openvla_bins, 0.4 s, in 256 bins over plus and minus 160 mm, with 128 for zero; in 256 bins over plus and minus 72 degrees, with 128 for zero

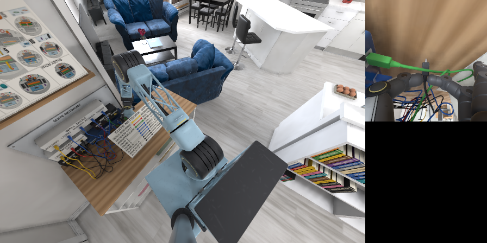R -489 39 1094, -17 86 49, 95 28 -16, 7, tips 0 -18 158, 30 107 171, 0 13 160, -30 107 169. Base. Camera 1808, 0 -54 -84

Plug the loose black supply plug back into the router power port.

131 114 110 128 128 128 0 128 128 128 128 126 129 128 128 128 128 123 131 128 128 128
